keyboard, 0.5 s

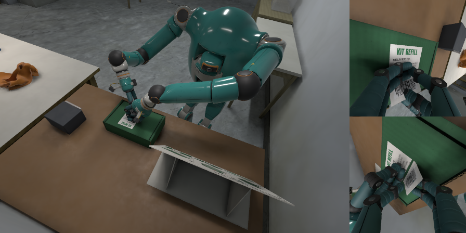R -136 600 509, 33 78 -53, -10 59 80, 16, tips 0 -16 145, 12 19 147, -12 15 146. L -151 616 465, -55 83 13, -79 -56 23, 0, tips 0 8 145, 12 1 144, -12 0 144. Base. Camera 702, 7 78 62, 100 -9 0

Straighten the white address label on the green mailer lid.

R> d1 w2 x2 index 0 -3 0
